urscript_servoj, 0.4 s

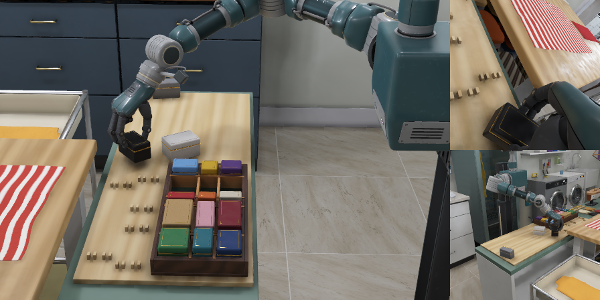R joints 101 44 -119 83 104 -34 -5, 652 -162 875, 1 0 -100, 79 61 1, 42, tips 15 17 124, 23 74 125, 6 74 125, -10 40 60, -21 39 54. Torso joints 632. Base. Camera 411 1326 1647, 1 -88 -47, -100 -2 1
servoj([1.7683, 0.7743, -2.0688, 1.4455, 1.8137, -0.5860, -0.0925])
rq_move(143)
set_thumb([0.015, 0.017, 0.124])
set_index([0.023, 0.074, 0.125])
set_middle([0.006, 0.074, 0.125])
set_ring([-0.010, 0.040, 0.060])
set_little([-0.021, 0.039, 0.054])
set_torso([0.632])
set_base([0.000, 0.000, 0.0000])

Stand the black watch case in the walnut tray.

servoj([1.7935, 0.8084, -1.8975, 1.4691, 2.0394, -0.8393, -0.5185])
rq_move(181)
set_thumb([0.016, 0.032, 0.121])
set_index([0.023, 0.067, 0.124])
set_middle([0.006, 0.067, 0.123])
set_ring([-0.010, 0.041, 0.057])
set_little([-0.021, 0.041, 0.052])
set_base([0.000, 0.000, -0.0002])
